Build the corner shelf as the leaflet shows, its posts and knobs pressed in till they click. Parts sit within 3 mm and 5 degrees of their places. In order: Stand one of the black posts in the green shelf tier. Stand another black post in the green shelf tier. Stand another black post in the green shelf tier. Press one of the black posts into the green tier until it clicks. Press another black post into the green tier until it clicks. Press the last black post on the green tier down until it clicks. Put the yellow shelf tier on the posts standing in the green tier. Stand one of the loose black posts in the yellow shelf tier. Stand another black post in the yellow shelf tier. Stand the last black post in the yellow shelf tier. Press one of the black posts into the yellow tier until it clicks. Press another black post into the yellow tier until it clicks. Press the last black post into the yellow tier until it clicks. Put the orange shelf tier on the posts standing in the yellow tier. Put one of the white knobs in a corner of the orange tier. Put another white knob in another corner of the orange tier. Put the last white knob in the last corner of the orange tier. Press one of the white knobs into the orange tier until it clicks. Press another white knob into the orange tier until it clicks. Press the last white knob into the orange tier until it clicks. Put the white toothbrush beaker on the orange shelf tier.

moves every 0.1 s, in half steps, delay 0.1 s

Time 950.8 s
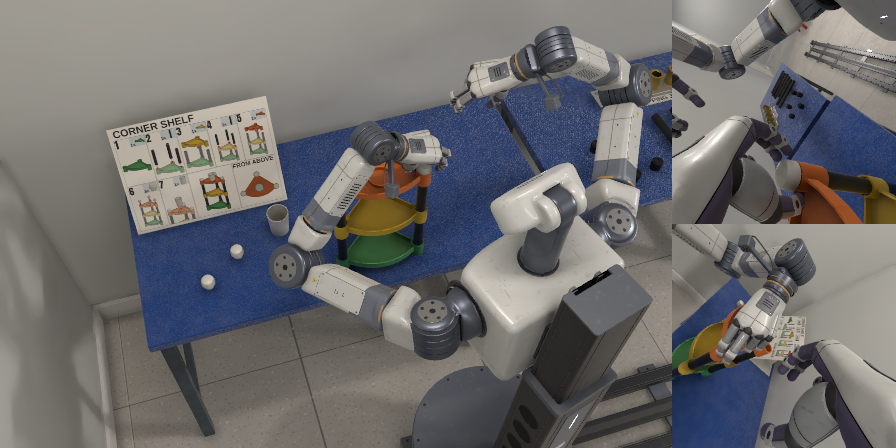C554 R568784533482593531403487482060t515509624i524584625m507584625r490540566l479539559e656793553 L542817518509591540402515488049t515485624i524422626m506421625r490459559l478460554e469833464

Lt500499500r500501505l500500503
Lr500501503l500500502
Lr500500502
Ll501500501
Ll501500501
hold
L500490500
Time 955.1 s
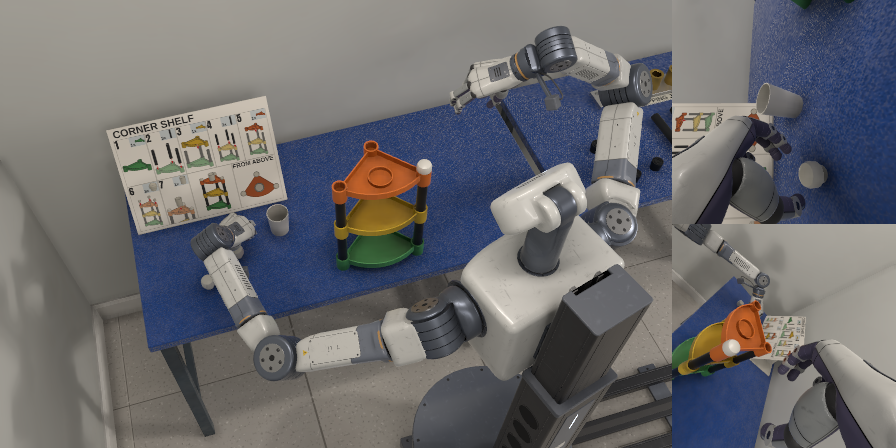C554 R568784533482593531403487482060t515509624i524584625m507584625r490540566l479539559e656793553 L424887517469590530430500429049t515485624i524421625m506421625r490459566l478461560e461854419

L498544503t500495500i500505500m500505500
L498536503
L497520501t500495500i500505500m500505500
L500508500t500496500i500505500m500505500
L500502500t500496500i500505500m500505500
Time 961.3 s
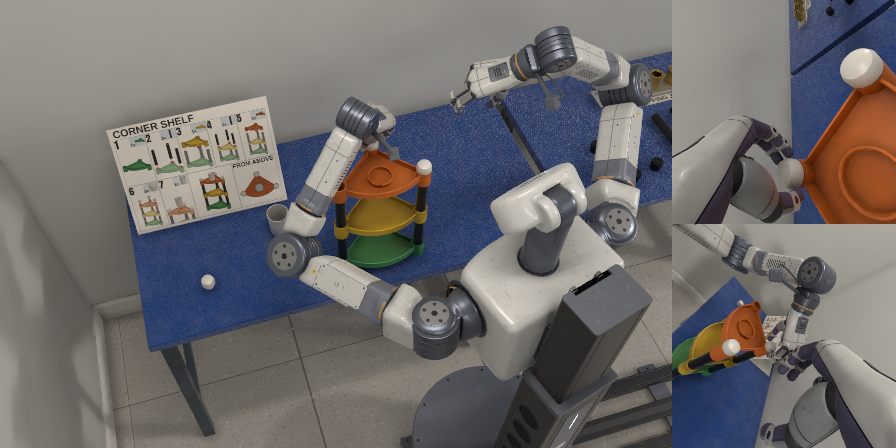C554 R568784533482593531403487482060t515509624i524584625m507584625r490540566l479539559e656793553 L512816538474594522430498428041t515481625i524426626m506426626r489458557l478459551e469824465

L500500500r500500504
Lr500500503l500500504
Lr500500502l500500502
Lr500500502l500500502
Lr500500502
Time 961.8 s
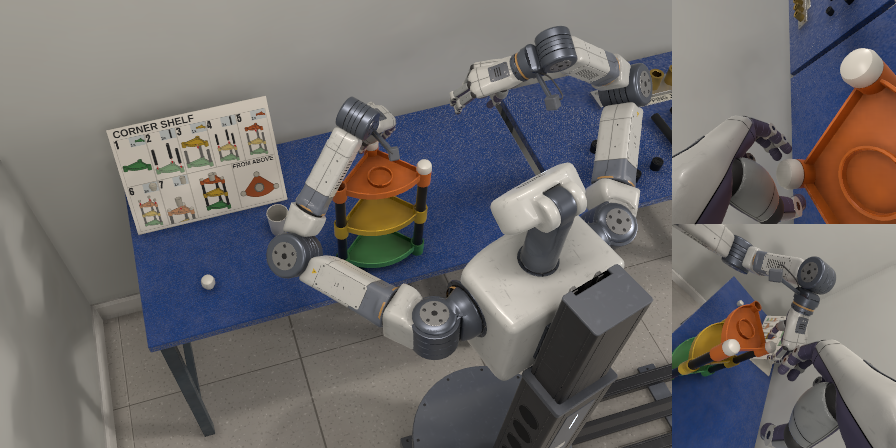C554 R568784533482593531403487482060t515509624i524584625m507584625r490540566l479539559e656793553 L512816538474594522430498428050t515486624i524421626m506421626r490459565l478461559e468824465

hold
Lr500501501
L500490500l501500500
L500476500
L493458496
L482450491
L453462485
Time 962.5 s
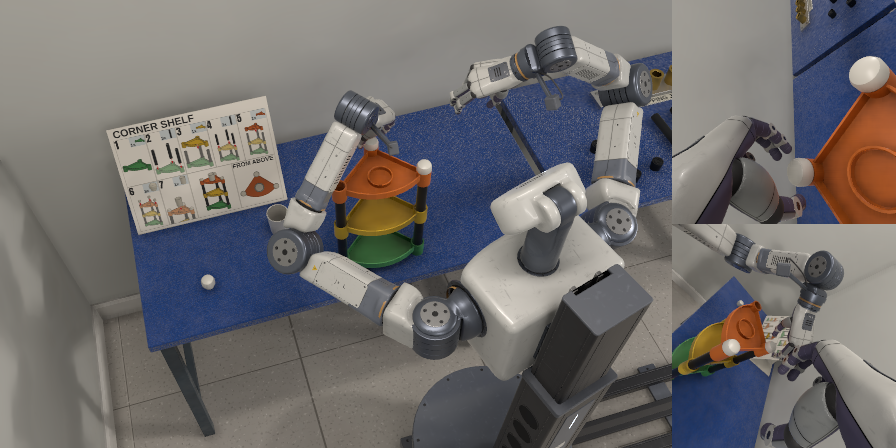C554 R568784533482593531403487482060t515509624i524584625m507584625r490540566l479539559e656793553 L511810538474594522430498428050t515486624i524421626m506421626r490460566l479461560e469821466

L425484477502500501500
L400516471
L391542467502500501500
L391560467
L398568467501500503500
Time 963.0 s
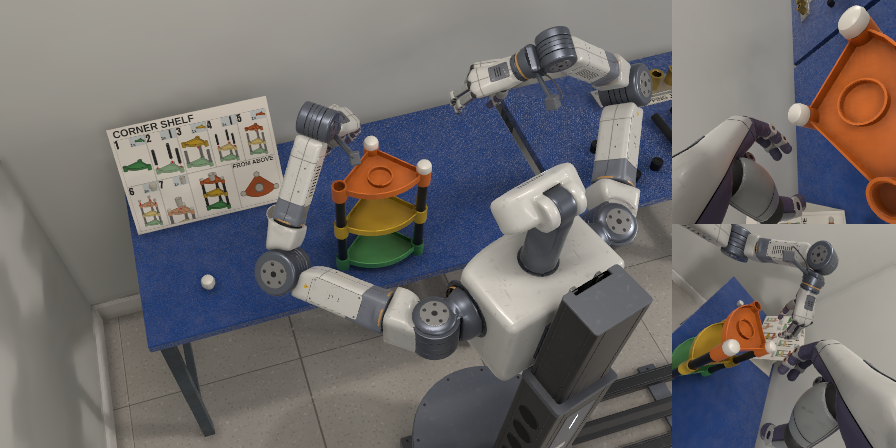C554 R568784533482593531403487482060t515509624i524584625m507584625r490540566l479539559e656793553 L489812531474594523430498429050t515486624i524421626m506421626r490460566l479461560e463823455

L403572466e475544416
L405572464502500501500
L406574462503500502500
L407578461
L413576462
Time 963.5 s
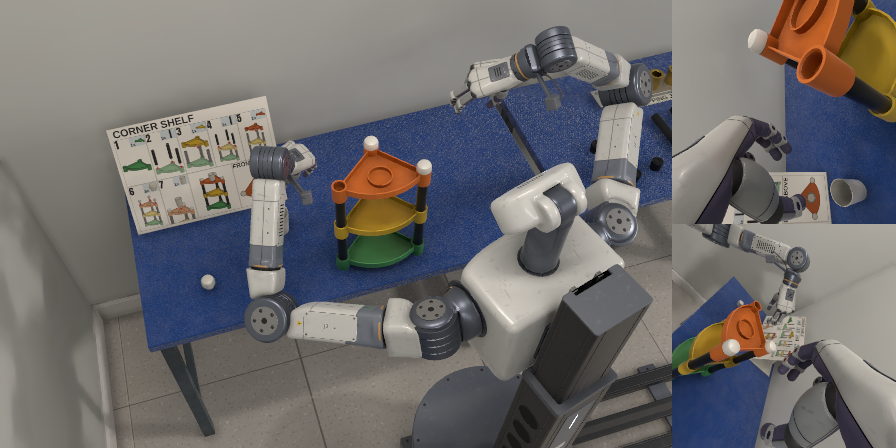C554 R568784533482593531403487482060t515509624i524584625m507584625r490540566l479539559e656793553 L463831522473593525430499429050t515486624i524421626m506421626r490460566l479461560e457835434

L414572463502500501500
L414574461503500502500
L410578458
L410582456503500502500
L410582456
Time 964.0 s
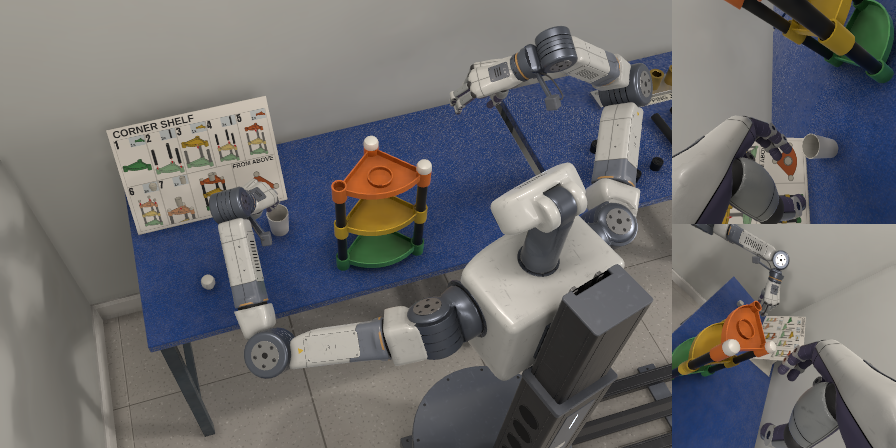C554 R568784533482593531403487482060t515509624i524584625m507584625r490540566l479539559e656793553 L440851511472592527430500429050t515486624i524421626m506421626r490460566l479461560e457842416

L413580455502498504500
L415578454
L416580453502500501500
L418580454503500502500e503508488
L430576461
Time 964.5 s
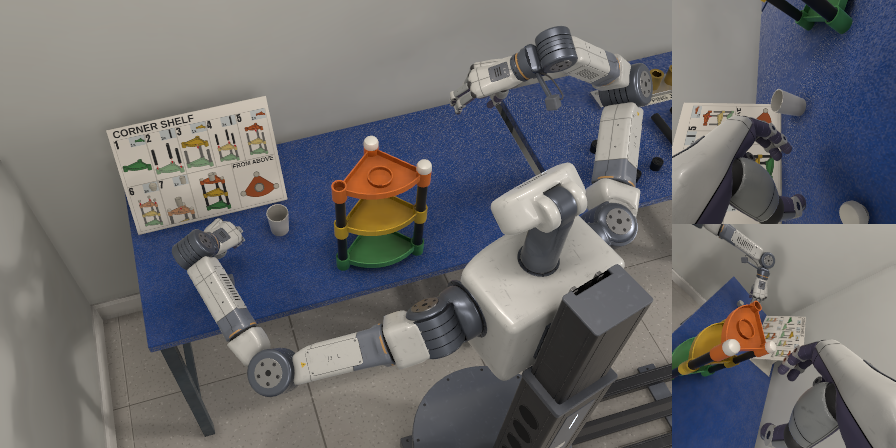C554 R568784533482593531403487482060t515509624i524584625m507584625r490540566l479539559e656793553 L417873499470591529430500428050t515486624i524421626m506421626r490460566l479461560e458846407

L445566468501500503500
L468548483
L486532492
L497514498
hold
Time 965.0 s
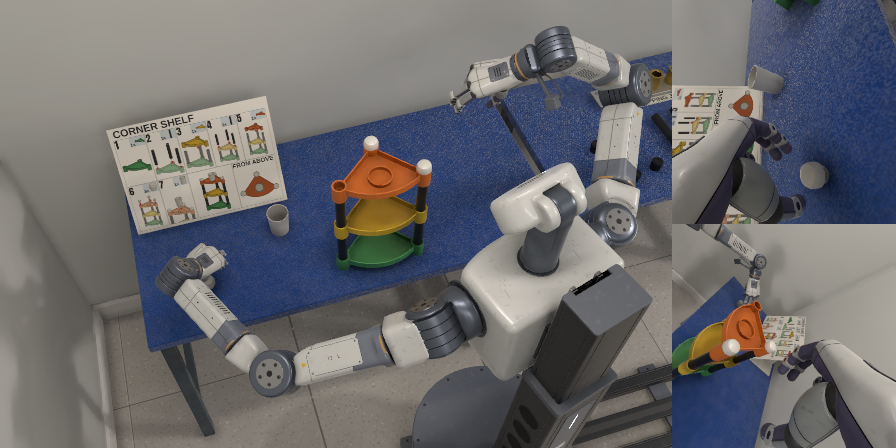C554 R568784533482593531403487482060t515509624i524584625m507584625r490540566l479539559e656793553 L407886493469590530430500428050t515486624i524421626m506421626r490460566l479461560e459849408

hold
hold
L499512502
L498524503
L498538503
L498544503t500495500i499505500m500505500
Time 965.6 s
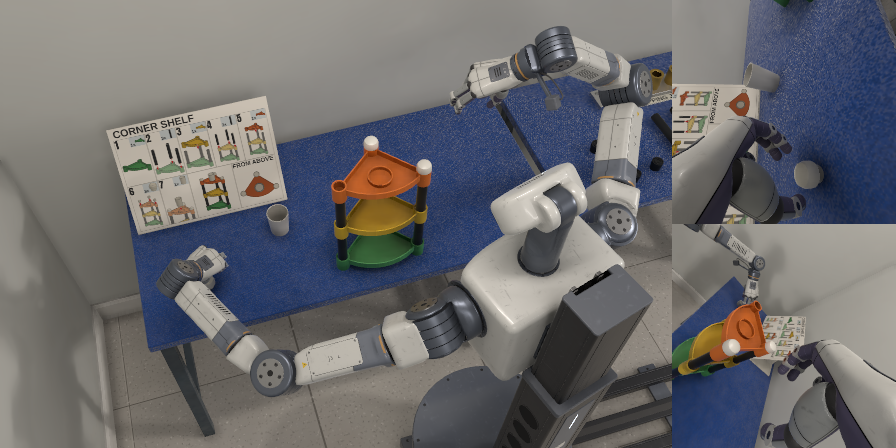C554 R568784533482593531403487482060t515509624i524584625m507584625r490540566l479539559e656793553 L406889494469590530430500428050t515486624i524421626m506421626r490460566l479461560e460850409

L499538502
L499522502t500495500i500506500m500505500
Lt500496500i500506500m500506500
Lt500496500i500506500m500505500
Lt500496500i500506500m500506500
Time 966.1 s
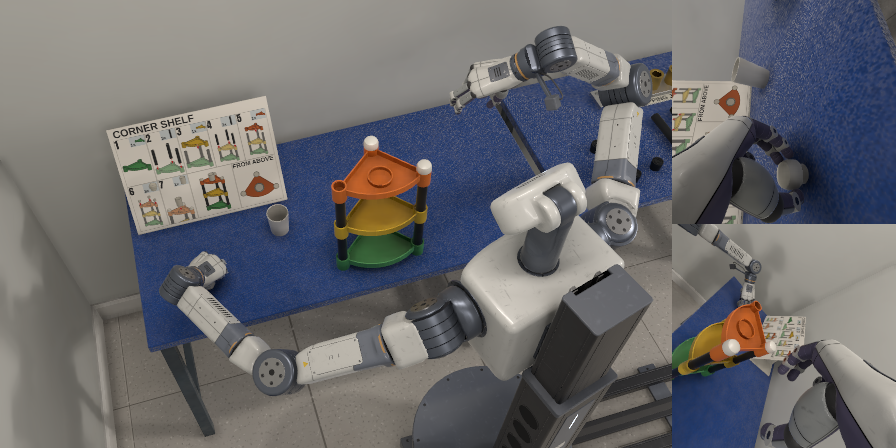C554 R568784533482593531403487482060t515509624i524584625m507584625r490540566l479539559e656793553 L406896494469590530430500428035t515479625i524429626m506429626r490460566l479461560e461852410

Lt500495500i500506500m500506500
Lt500500499i500501500m500506500
L500498500t500496499i500503499m500502499
L500490500t501488498i499505499m500503498r500500498l500500498
L500478500t501485497i499506498m500504497r500500497
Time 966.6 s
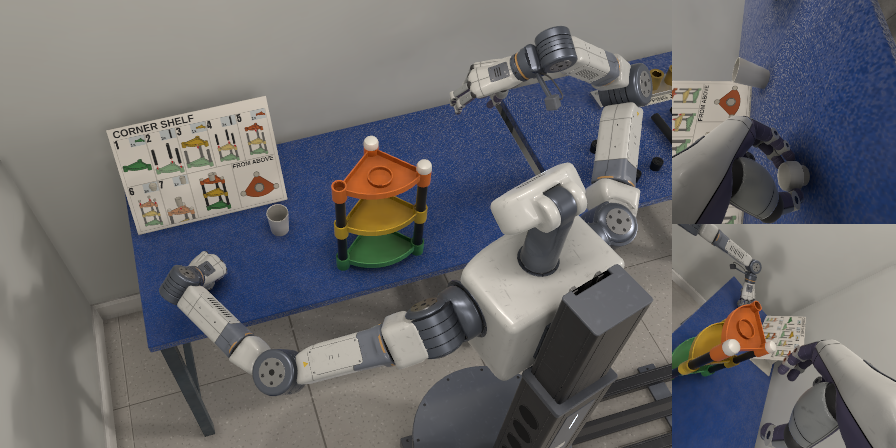C554 R568784533482593531403487482060t515509624i524584625m507584625r490540566l479539559e656793553 L406896494469590530430500428030t515479624i524434626m506434626r490460566l479461560e460852410

L503458499m500505498r500500497l501500497
L507438500t501487497i499508498m500507498r500500497
L517424499t501487497r500500497l501499498
L529416502t501486497r500500497l500500498
L547404504r500500497l500500498
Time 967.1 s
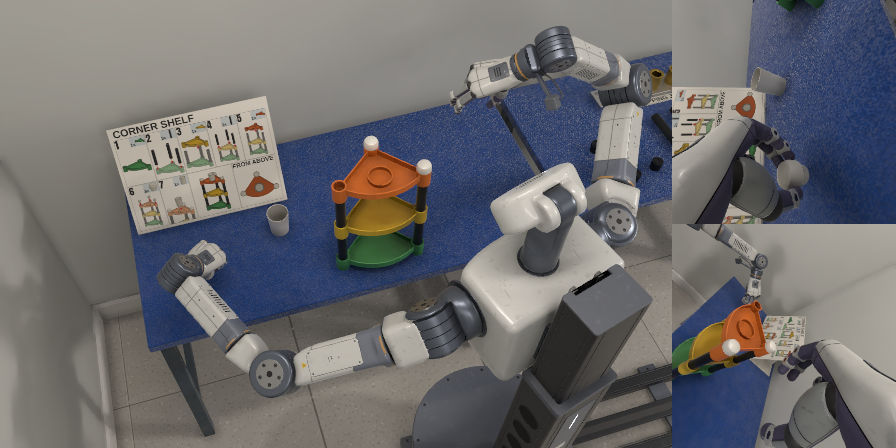C554 R568784533482593531403487482060t515509624i524584625m507584625r490540566l479539559e656793553 L409881494469590530430500428028t515477624i524433626m507434625r490460561l479460556e459848408

L562396506i499508498l500500498e495464466
L574396506t501485497r500499497l500499498e495460466
L577400508t501484496i499509497m499508497l500499498
L581404510t501482496i498510498l500499498
L584408512r500499499
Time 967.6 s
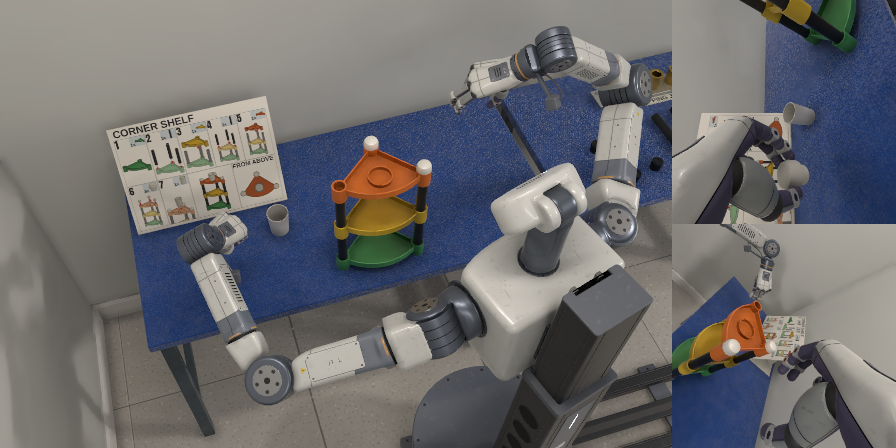C554 R568784533482593531403487482060t515509624i524584625m507584625r490540566l479539559e656793553 L426855496469590530430499428028t515477624i524434625m506434625r490459557l478459552e458840400

L586414513m500508497l500499499
L586418513i499510497r499499499
L592420515
L595422517
L600422517
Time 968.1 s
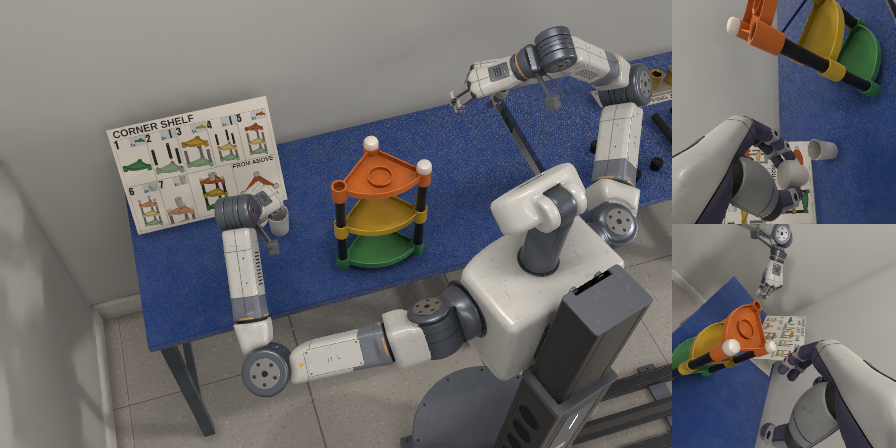C554 R568784533482593531402487482060t515509624i524584625m507584625r490540566l479539559e656793553 L450832499469590530430500428027t515476624i524434626m506434625r490458556l478458551e456835404

L602426518
L603430520
L605436521
L602446521
L595460521
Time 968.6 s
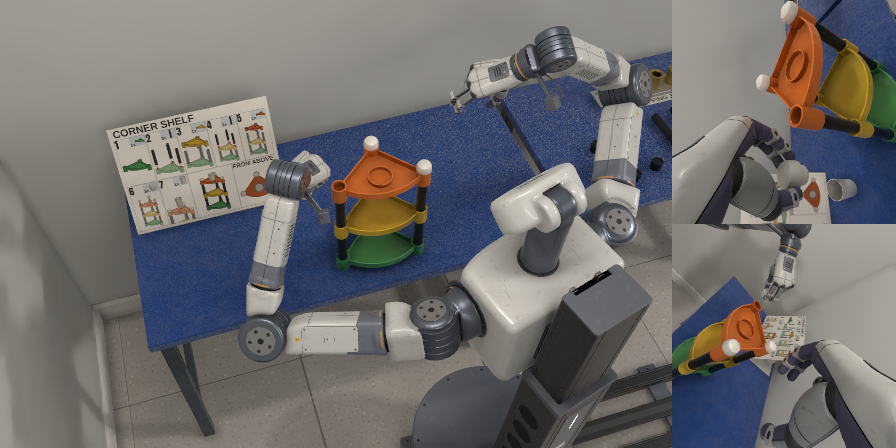C554 R568784533482593531402487482060t515509624i524584625m507584625r490540566l479539559e656793553 L477814504469590530430500428027t515476624i524434626m506434625r490458556l478458551e454830421

L580478519
L563494513
L537504509
L516508505
hold
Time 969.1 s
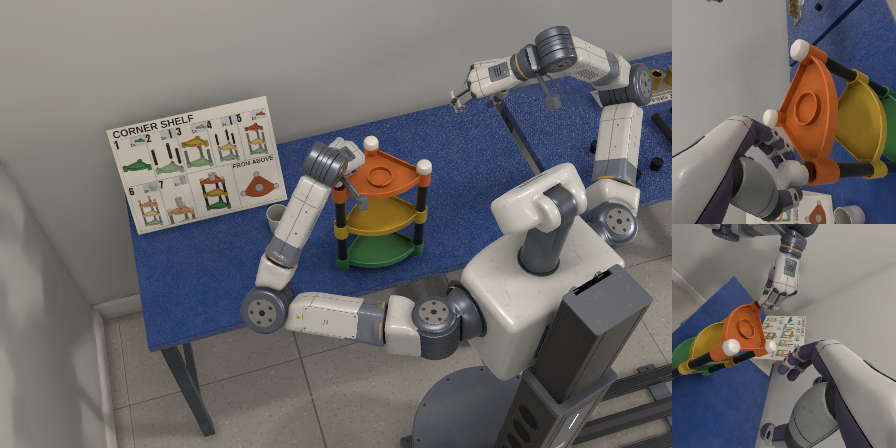C554 R568784533482593531403487482060t515509624i524584625m507584625r490540566l479539559e656793553 L493810508469590530430500428027t515476624i524434626m506434625r490458556l478458551e456825435

hold
hold
L500500500498500499500
L499500502496500495500
L498500503491500492500
L498498503487500490500
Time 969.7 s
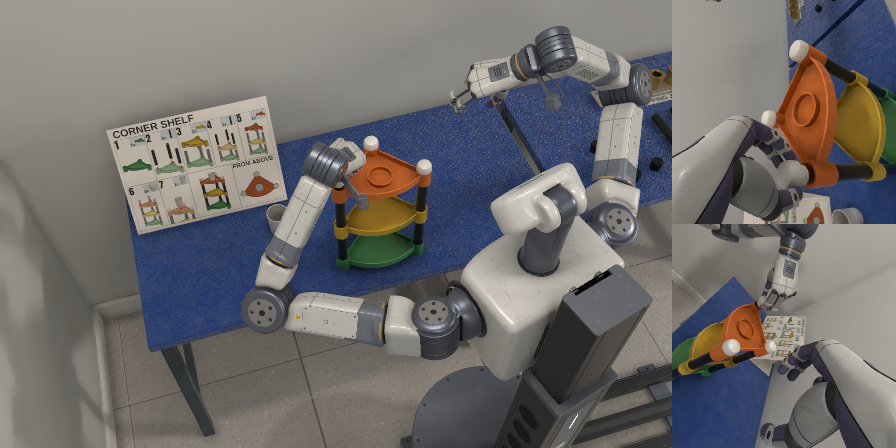C554 R568784533482593531403487482060t515509624i524584625m507584625r490540566l479539559e656793553 L493811508470591529430500428027t515476624i524434626m506434625r490458556l478458551e456825435

L498498503489500491500
L499500502493500493500
hold
hold
L497502501498500499500
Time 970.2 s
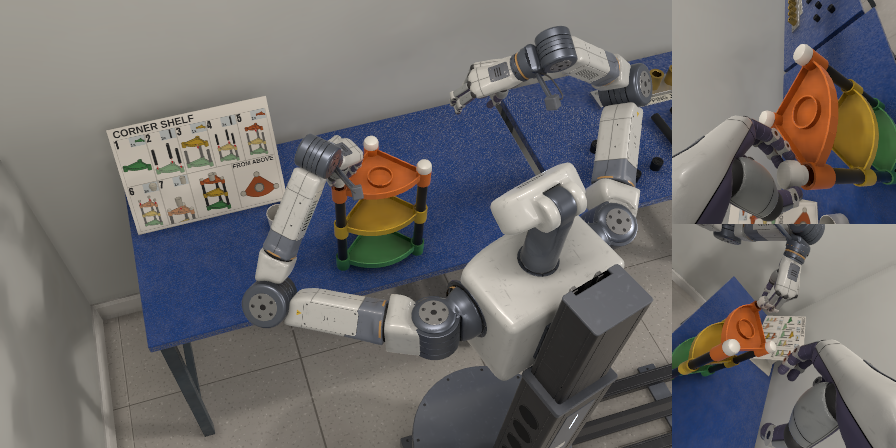C554 R568784533482593531403487482060t515509624i524584625m507584625r490540566l479539559e656793553 L493811509477595521430499428027t515476624i524434626m506434625r490458556l478458551e456825438

L497506501499500497500
L499514502499500497500
L500516500
L500514500t503482495i498510497r500499500
L500510500
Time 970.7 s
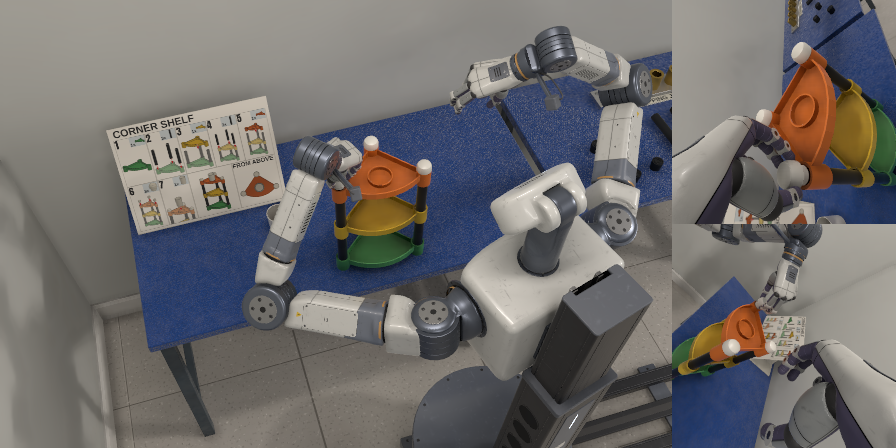C554 R568784533482593531403487482060t515509624i524584625m507584625r490540566l479539559e656793553 L493813509478595521430500428027t515476624i524434626m506434625r490458556l478458551e456826437

hold
hold
hold
L500502500
L500506500
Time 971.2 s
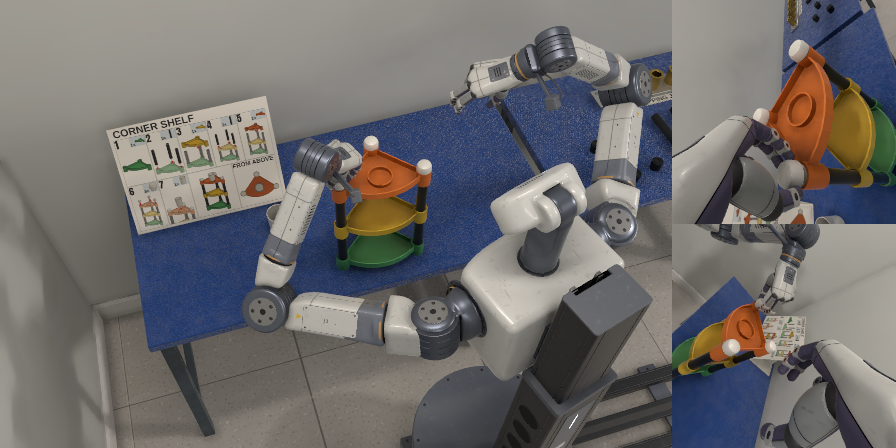C554 R568784533482593531403487482060t515509624i524584625m507584625r490540566l479539559e656793553 L493815509478595521430500428027t516476624i524434626m506434625r490457556l478458551e456827436

L500508500t501482496
L498506499t500487497i499508498m500506498
L500504500t500495499i500503499m500502499
L500502500t500501500i500499500m500499500
Lt500503500i500497500m500497500
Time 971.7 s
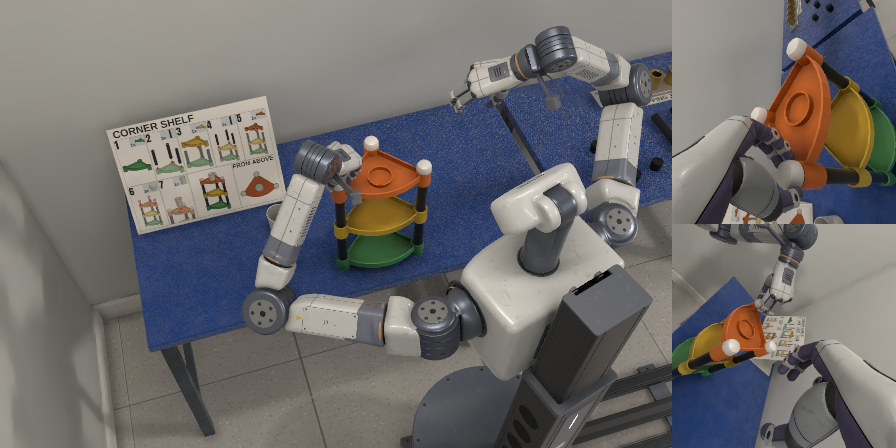C554 R568784533482593531403487482060t515509624i524584625m507584625r490540566l479539559e656793553 L493816509478595521430500428029t516477624i524433626m506434625r490457556l478458551e456828436

Lt501504500i500495500m500495500
Lt500510500i499487500m500487500r500501502l501502502
Lt500506500i500490500m500490500r500502506l501503503
Lt499503500r500501504l500501504
Lr500500503l500501503
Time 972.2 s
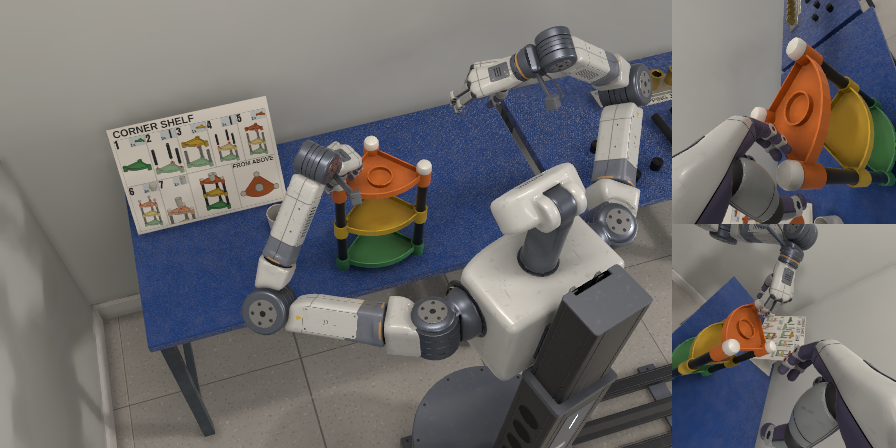C554 R568784533482593531403487482060t515509624i524584625m507584625r490540566l479539559e656793553 L493816509478595521430500428050t516486624i524421626m506421625r490459560l479461553e456828436

Li500501500r500500502
Lr500500502l501500502
Lr500500502l501500502
Lr500500502
Lr500500502l500500502
hold
L500490500r500501501l500500502
L500478500r500501501
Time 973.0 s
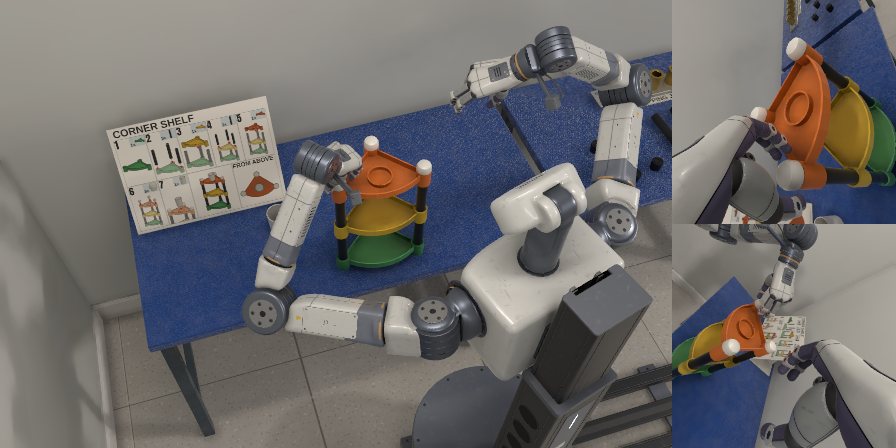C554 R568784533482593531403487482060t515509624i524584625m507584625r490540566l479539559e656793553 L493816509478595521430500428050t515486624i524421626m506421625r490459565l478461559e456828436

L500462500499498497500
L499452502498498496500t500494500i500507500m500506500
L494458506496496491500t500488500i500513500m500512500
L488472509495492485500t500488500i500513500m500512500
L485486509493490484500t500489500i500514500m500512500
